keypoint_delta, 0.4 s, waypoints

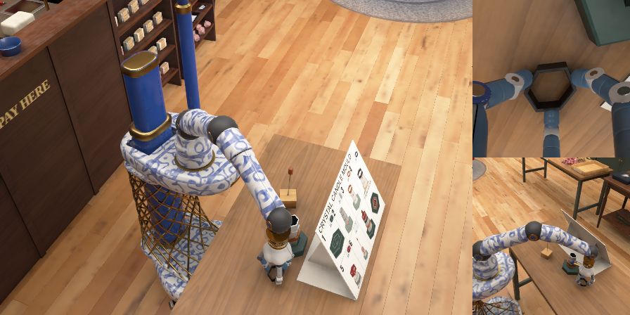R 88 1369 937, 0 100 1, 90 1 -44, 46, tips 0 -30 148, 27 16 149, -27 16 148. Base. Camera 1387, -2 68 73, 100 3 0

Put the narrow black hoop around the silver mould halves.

R500502500516500492486500507t500525487i469481481m531482481
